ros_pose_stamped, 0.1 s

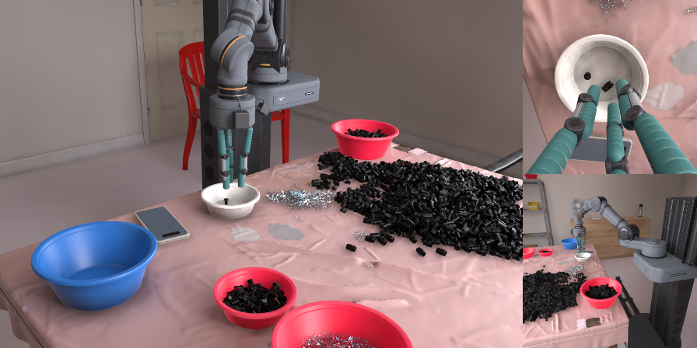R 459 -470 801, 0 -1 -100, 79 62 0, 26. Base. Camera 1308 -1152 1259, -69 62 -38, 67 74 2
pose: {position: {x: 0.4594, y: -0.4702, z: 0.8011}, orientation: {x: 0.437, y: 0.900, z: -0.002, w: 0.003}}
gripper: {position: 0.0257}
base: {forward: 0.0000, left: 0.0000, turn_left: 0.000}

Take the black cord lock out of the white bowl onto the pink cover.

pose: {position: {x: 0.4595, y: -0.4697, z: 0.7954}, orientation: {x: 0.437, y: 0.900, z: -0.002, w: 0.003}}
